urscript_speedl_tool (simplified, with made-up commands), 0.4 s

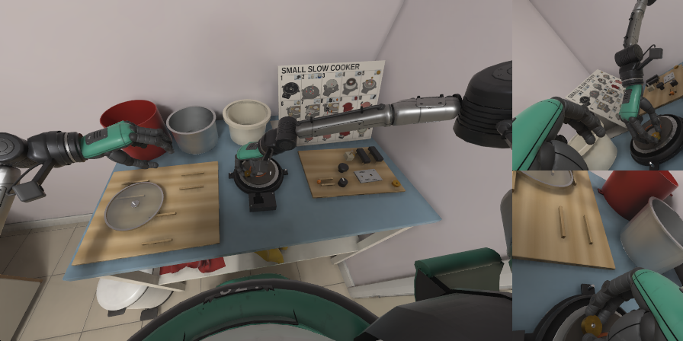R -22 462 354, 1 100 -1, -90 1 44, 16, tips 15 32 124, 25 63 125, 6 63 126, -10 41 57, -21 40 52. L -235 314 290, 51 81 28, -72 58 -38, 46, tips 15 -16 125, 24 -77 125, 6 -77 125, -10 -40 66, -21 -39 60. Base. Head -9 48. Camera 512, 1 79 62, 100 -1 0

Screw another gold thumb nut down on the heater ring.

right: speedl(in_tool([0.002, 0.003, 0.000, -0.01, -0.01, 1.60]), a=5)
right: rq_move(251)
right: set_thumb([0.000, 0.000, 0.000])
right: set_index([-0.003, 0.000, -0.001])
right: set_middle([0.000, 0.000, 0.000])
right: set_ring([-0.002, 0.002, -0.001])
right: set_little([0.000, 0.000, 0.000])
left: speedl(in_tool([0.000, 0.000, 0.000, 0.00, 0.00, 0.00]), a=5)
left: rq_move(133)
left: set_thumb([0.000, 0.000, 0.000])
left: set_index([0.000, 0.000, 0.000])
left: set_middle([0.000, 0.000, 0.000])
left: set_ring([0.000, 0.000, 0.000])
left: set_little([0.000, 0.000, 0.000])
set_base([0.000, 0.000, 0.000])
set_head([0.00, 0.00])
